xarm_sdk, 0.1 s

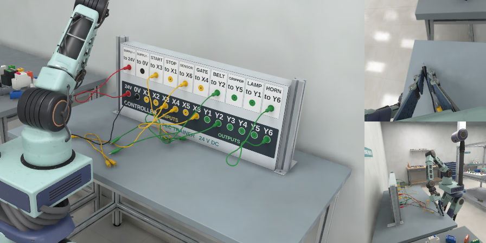R 354 387 44, -15 48 -87, 95 30 0, 11. Base. Camera -715 -863 796, 79 46 -41, 52 -85 6
arm.set_servo_cartesian([354.1, 386.6, 43.8, 179.9, -30.1, 107.6])
arm.set_gripper_position(68)
base.move(0.0, 0.0, 0.0)

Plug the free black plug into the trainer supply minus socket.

arm.set_servo_cartesian([364.8, 364.5, 75.8, 179.9, -30.1, 102.6])
arm.set_gripper_position(2)
